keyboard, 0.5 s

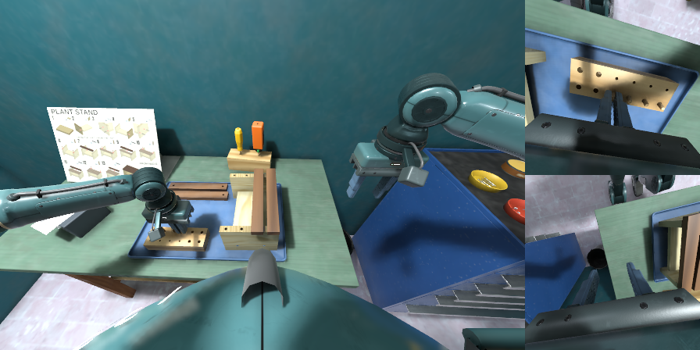R 236 313 257, -1 100 0, -100 -1 1, 50. L -251 501 264, 1 100 1, -100 1 3, 6. Base. Head 0 45. Camera 559, 0 71 71, 100 0 0

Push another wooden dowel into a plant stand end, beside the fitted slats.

L> r57 w1 x6
